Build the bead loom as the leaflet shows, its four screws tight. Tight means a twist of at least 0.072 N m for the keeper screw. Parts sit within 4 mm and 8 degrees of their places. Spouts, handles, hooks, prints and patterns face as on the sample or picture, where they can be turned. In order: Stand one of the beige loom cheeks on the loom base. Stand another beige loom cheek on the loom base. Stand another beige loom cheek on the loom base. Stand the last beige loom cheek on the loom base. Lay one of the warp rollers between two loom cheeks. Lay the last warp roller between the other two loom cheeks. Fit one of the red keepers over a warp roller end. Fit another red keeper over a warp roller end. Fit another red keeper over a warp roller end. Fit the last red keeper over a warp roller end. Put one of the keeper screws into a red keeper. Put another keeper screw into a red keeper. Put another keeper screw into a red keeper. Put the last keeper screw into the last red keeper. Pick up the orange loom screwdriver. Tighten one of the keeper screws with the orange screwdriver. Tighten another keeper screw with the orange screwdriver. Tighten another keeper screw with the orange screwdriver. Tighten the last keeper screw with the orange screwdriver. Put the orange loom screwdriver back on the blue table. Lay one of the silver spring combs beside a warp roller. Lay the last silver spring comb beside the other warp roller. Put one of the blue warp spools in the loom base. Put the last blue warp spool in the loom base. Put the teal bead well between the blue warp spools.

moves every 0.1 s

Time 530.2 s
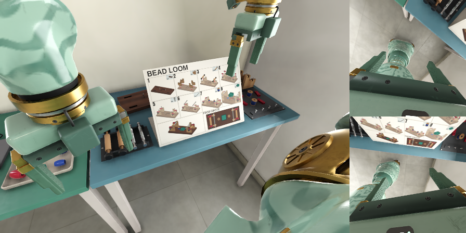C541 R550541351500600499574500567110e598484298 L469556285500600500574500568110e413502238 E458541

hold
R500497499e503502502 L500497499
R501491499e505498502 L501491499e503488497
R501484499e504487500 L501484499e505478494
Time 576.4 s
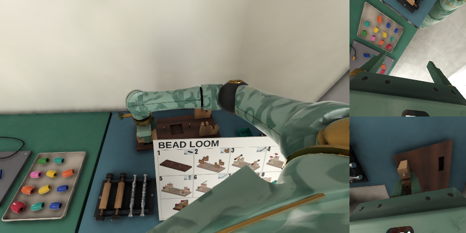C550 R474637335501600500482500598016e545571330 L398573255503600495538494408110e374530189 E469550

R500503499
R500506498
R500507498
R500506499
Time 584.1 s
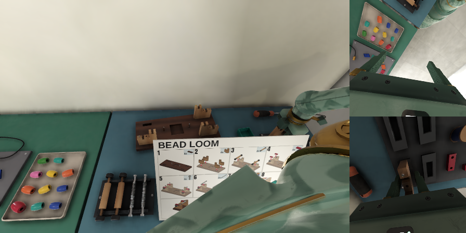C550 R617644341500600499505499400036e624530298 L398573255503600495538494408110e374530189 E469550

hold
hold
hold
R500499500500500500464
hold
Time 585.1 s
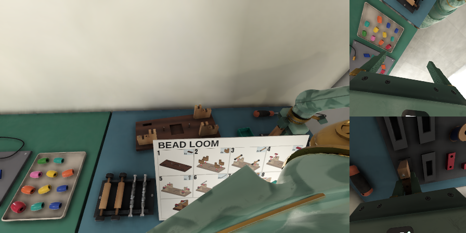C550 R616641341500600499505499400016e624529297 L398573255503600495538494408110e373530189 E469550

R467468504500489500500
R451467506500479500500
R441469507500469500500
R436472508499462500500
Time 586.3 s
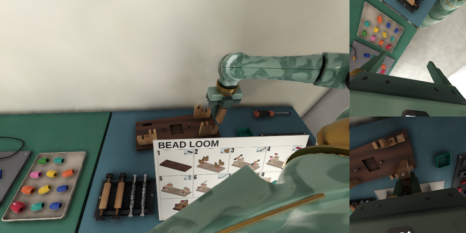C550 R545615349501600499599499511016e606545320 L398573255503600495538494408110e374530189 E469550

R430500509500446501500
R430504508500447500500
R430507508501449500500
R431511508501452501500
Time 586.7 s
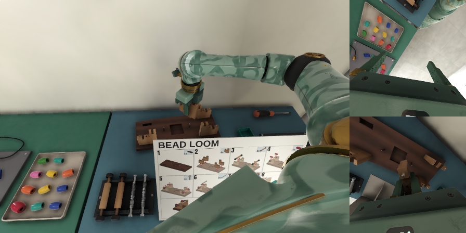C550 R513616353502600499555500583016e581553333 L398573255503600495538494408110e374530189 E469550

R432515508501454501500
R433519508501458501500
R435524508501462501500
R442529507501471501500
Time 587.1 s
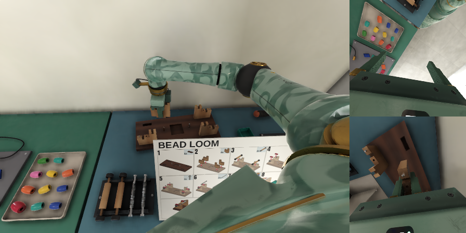C550 R484623357502600499496501600016e552562335 L398573255503600495538494408110e374530189 E469550

R453533505501483501500
R469530504501493501500
R485525503
R495516502
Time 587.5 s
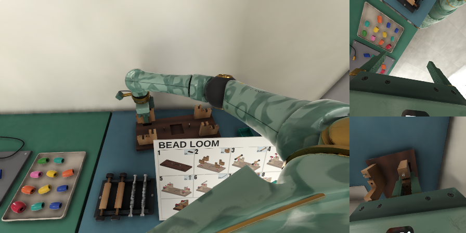C550 R470633358501600500479501598016e535567330 L398573255503600495538494408110e374530189 E469550

R500508501
hold
hold
hold
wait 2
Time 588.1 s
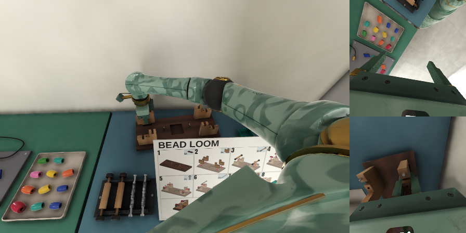C550 R469637359501600500480500598016e534568329 L398573255503600495538494408110e374530189 E469550

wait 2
R501503501
R502507502500501500500
R501507502
R500506501
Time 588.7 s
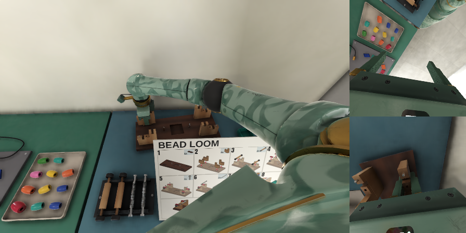C550 R470639359501600500481500598016e533569328 L398573255503600495538494408110e374530189 E469550

R500506500
R501507499
R501509499
R501513499
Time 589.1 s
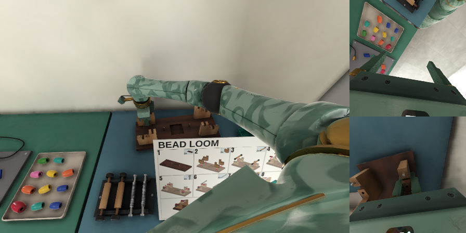C550 R469641360500600501481499598016e532570328 L398573255503600495538494408110e374530190 E469550

R501514499
R501515499
R501514499
R502515499
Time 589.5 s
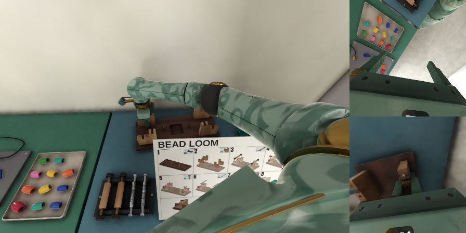C550 R469643360500600500481500598016e531570327 L398573255503600495538494408110e373530190 E469550

R502515499
R502515499
hold
hold
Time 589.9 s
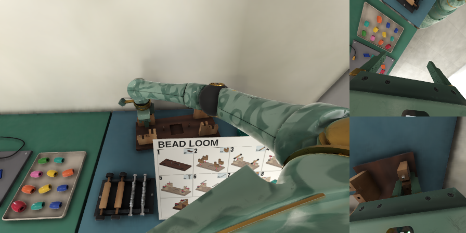C550 R469644360500600500481500598016e530571327 L398573255503600495538494408110e373530190 E469550

hold
hold
R502514499
hold
R502515499
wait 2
R499501502500500500500
hold
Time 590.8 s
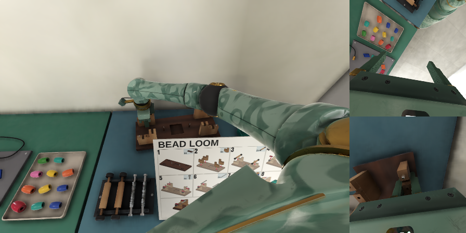C550 R469643360500600500481500598016e531571327 L398573255503600495538494408110e374530190 E469550

hold
R500501499
hold
R500500500
hold
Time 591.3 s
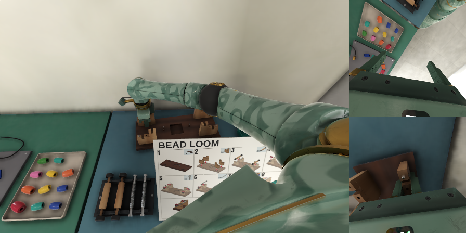C550 R469644360500600500481500598016e531571327 L398573255503600495538494408110e374530189 E469550

hold
hold
R500500500500500500516 L500500500500500500460
L500500500500500500460
L500500500500500500460
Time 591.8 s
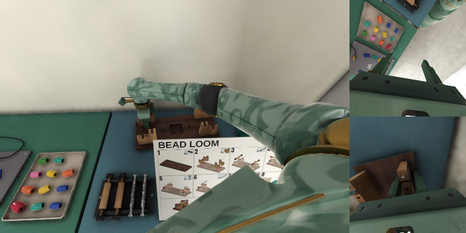C550 R469644360500600500482500598032e531570327 L398573255503600495538494408070e374530189 E469550

L501500500500500500468
hold
hold
R500499499
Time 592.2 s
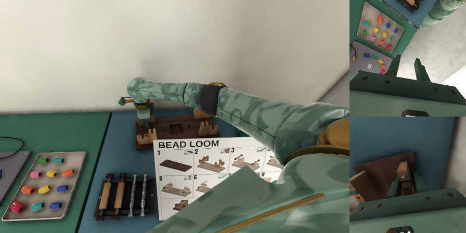C550 R469644360500600500481500598032e531570327 L398573255503600495538494408038e374530190 E469550

R502493498 L507506502500499500500
R503485497499500500500 L516515506500497500500
R503474498 L528527513500490500500
R501464499 L537537518501481501500
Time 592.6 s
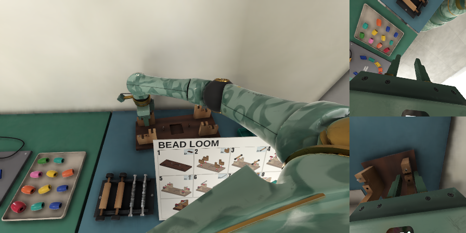C550 R470638359500600500481501598032e534569329 L404579258503600495544494410038e373531194 E469550

R502449502500497499500 L544544520501474501500
R504437502499493499500 L546546521502469501500
R510430503499489500500 L547547521502466501500
R517430503498485500500 L547547521502465501500
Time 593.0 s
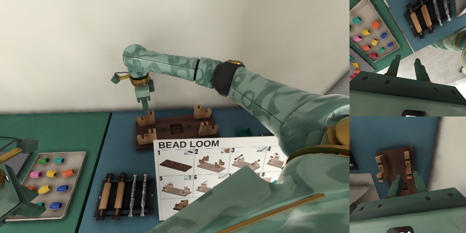C550 R472614360501600499473501596032e539559334 L422598267503600497577496436038e374539212 E469550

R526433503498483500500 L546548521501464501500
R534437502498482500500 L545548521501464502500
R544444497498481499500 L545549521501467502500
R552452491497480499500 L544548520501470501500
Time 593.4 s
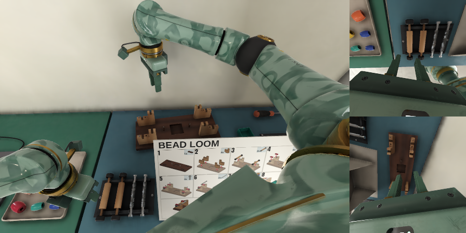C550 R485588360501600498450503586032e553546339 L440618276501600499598499480038e383551233 E469550

R558462482497480499500 L539544517501477501500
R561470473498481499500 L532539514501485501500
R561478465498483499500 L522529510501492500500
R559484460497484499500 L513520505
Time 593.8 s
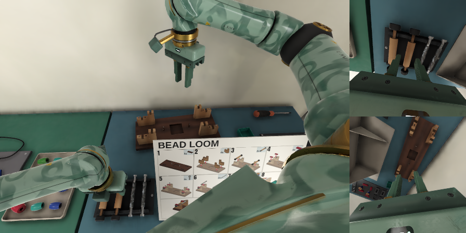C550 R512575349503600496427505568032e576538337 L454635282500600499600500505038e394562244 E469550

R552489461498488498500 L505510502
R544493464498492498500
R531497473498496499500
R520498482
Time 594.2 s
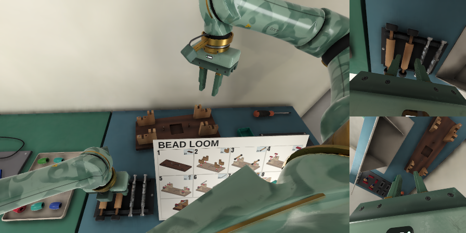C550 R527573337504600495420506560032e595535329 L455637283500600500600500505038e396564245 E469550

R510499490
hold
hold
R500500500
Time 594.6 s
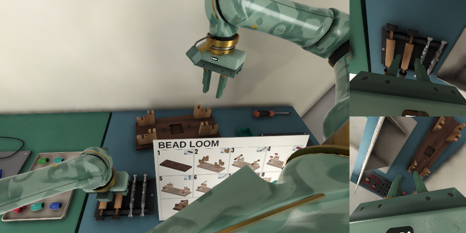C550 R530572334504600494420507560032e598534327 L455637283500600500600500505038e396564245 E469550

L500501500
L499506499
L498511499
L498515499
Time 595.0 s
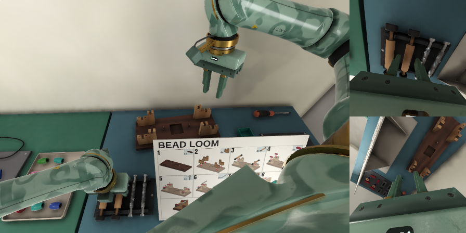C550 R530572334504600493420507560032e597534327 L454640283500600500600500505038e396566244 E469550

L499516499
L500513499
L500507500
L500503500
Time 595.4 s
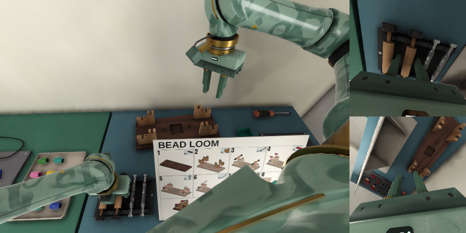C550 R530572334504600493420507560032e597534327 L454645283500600500600500505038e397569243 E469550

hold
L500500499500499500500
hold
hold
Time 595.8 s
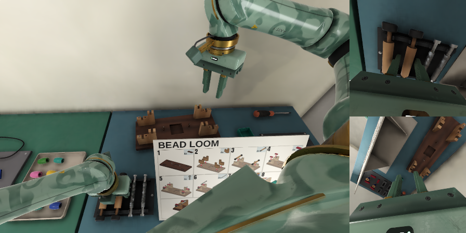C550 R530572334504600493420507560032e597534327 L454645282500600500600500506038e397569243 E469550

L500499500500500500462
hold
hold
L500500500
L500499500
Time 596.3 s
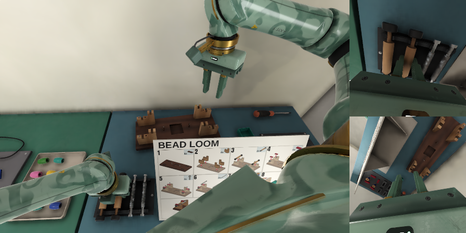C550 R530572334504600493420507560032e597534327 L454645283500600500600500506021e397569243 E469550

L500491500
L498480502500499500500
L492468512500493500500
L484459523500485500500
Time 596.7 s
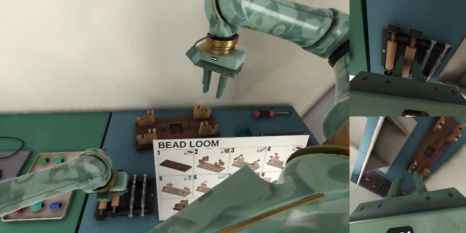C550 R530572335504600493420507560032e597534328 L453638285500600500600500510021e395564244 E469550

L476459534500478501500
L470464542500474501500e496476508
L467471547500472500500
L466475549500471500500
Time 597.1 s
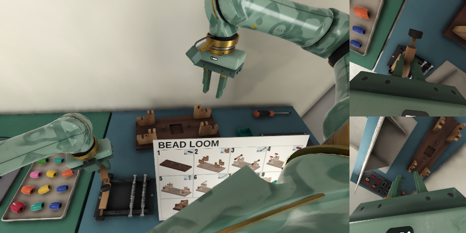C550 R530572334504600493420507560032e597534327 L441622301500600500590500544021e393554248 E469550

L465479550500472500500
L465481549501474501500
L469485544501480501500
L474489537501486501500
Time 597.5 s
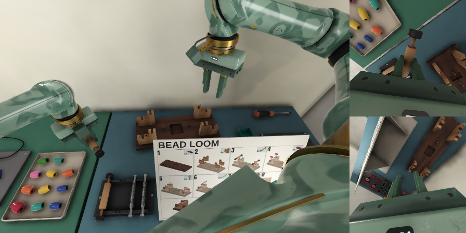C550 R530572334504600494420507560032e597534327 L428615318501600500570500571021e398548255 E469550

L481494527501493500500
L487496517
L494498508
L498500502500500501500
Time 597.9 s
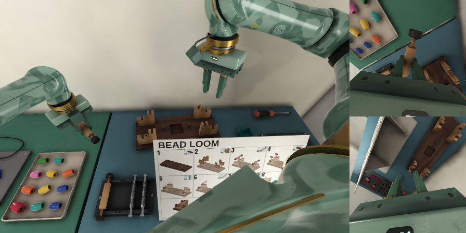C550 R530572334504600493420507560032e597534327 L421612329501600500564499577021e402547259 E469550

hold
hold
hold
B499498492
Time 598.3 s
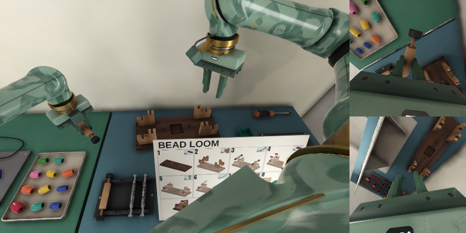C550 R530572334504600493420508560032e597534327 L421612329500600500563500577021e403547259 E469550

B498494477
B496489460
B494484445
B492481436
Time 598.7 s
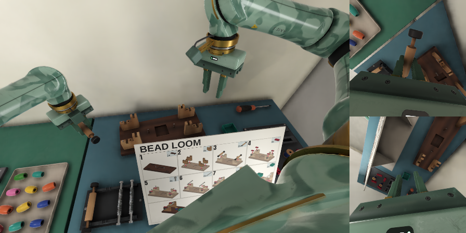C550 R530572334505600493420508560032e594534329 L421612329501600500564500577021e401547256 E469550

B492481431
B492482432
B493483438
B494486450
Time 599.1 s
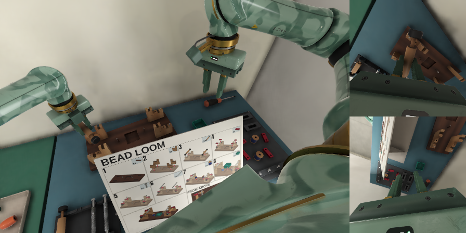C550 R530572334504600493420507560032e595534329 L421612329500600500564500577021e401547257 E469550

B496490466
B498495483
B500496489
B500493479
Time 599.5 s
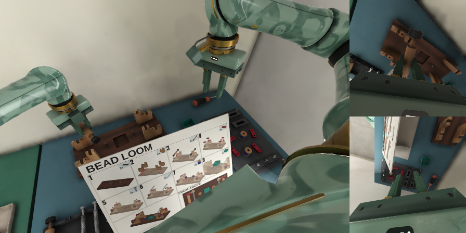C550 R530572335505600494420507560032e597534328 L421612329500600500563500577021e403547259 E469550

B500488461
B499483446
B499479436
B499478432
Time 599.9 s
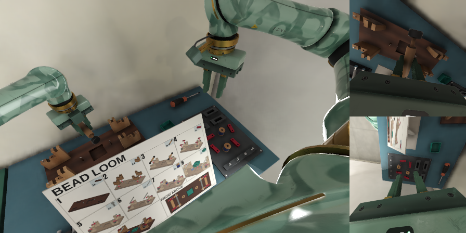C550 R530572334504600493420507560032e594534329 L421612329500600500564500577021e401547256 E469550

L499499499 B499479434
B499481442
B500485455
B500491472
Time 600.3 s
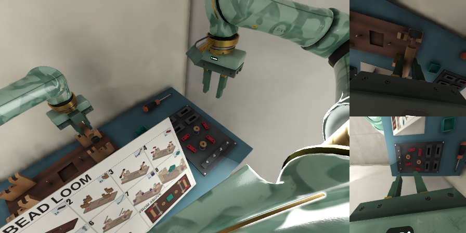C550 R530572334504600493420507560032e597534327 L420612329500600500563500577021e402547259 E469550

B500497489
hold
hold
hold
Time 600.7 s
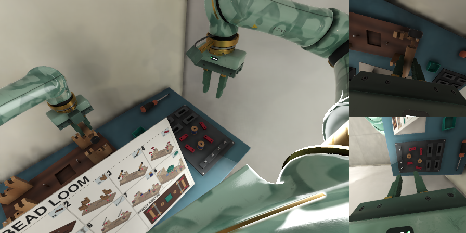C550 R530572335504600494420507560032e598534328 L421612329500600500563500577021e403547259 E469550

hold
L502510500
L501521500
L501532500
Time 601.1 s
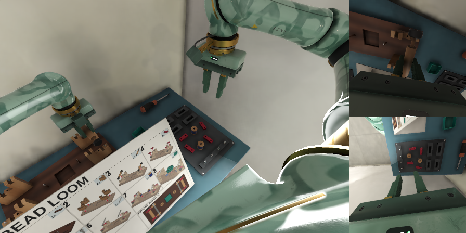C550 R530572334504600493420507560032e598534328 L421618329500600500563500577021e404550260 E469550

L502536501
L502531500
L501520500
L499509499
